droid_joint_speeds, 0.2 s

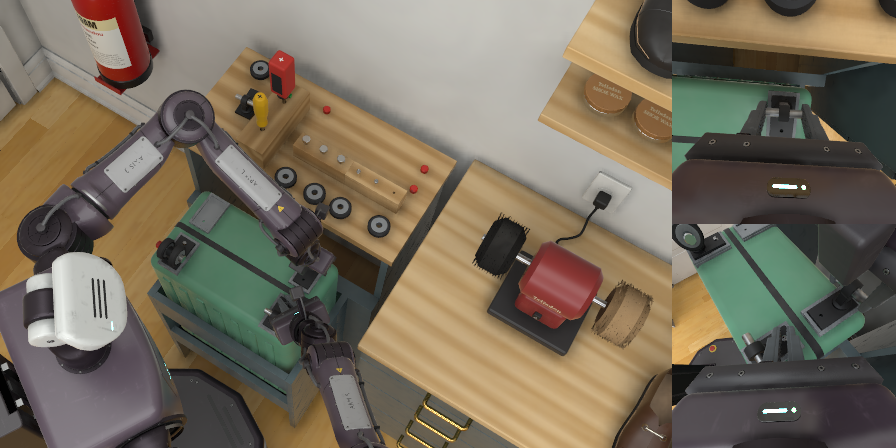R joints 84 30 -123 103 -12 3 -112, 411 67 809, 2 72 -70, 100 -2 0, 8. L joints 97 22 -120 96 -65 -13 12, 510 122 823, 25 13 -96, 48 -88 0, 49. Torso joints 711. Base. Camera 188 -439 2448, 23 34 -91, 87 -49 3

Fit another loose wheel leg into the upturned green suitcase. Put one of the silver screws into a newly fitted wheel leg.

[0.00, 0.01, 0.00, 0.02, 0.00, -0.01, -0.01, 0.82, 0.00, 0.00, 0.00, 0.01, 0.00, -0.01, 0.01, 0.43, 0.000, 0.000, 0.000, 0.00]
